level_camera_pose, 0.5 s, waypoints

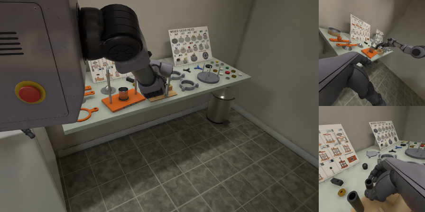R -6 605 1150, -56 77 31, 49 0 87, 28, tips 15 25 125, 22 69 125, 5 68 125, -11 40 66, -27 38 60. L -421 528 571, 89 44 -10, -8 -6 -100, 96, tips 15 12 123, 26 -105 124, 5 -106 125, -11 -40 66, -27 -37 60. Base. Camera 1479, 3 58 81, 100 -6 0
R499651537444577531549500587028t500500500i500500500m500500500r500500500l500500500 L395632393589544490492494400096t500500500i500500500m500500500r500500500l500500500 B500500500

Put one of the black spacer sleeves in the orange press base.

R498652538444577531549500587003t500508500i499491500m500492500l500500499 Ll500499501
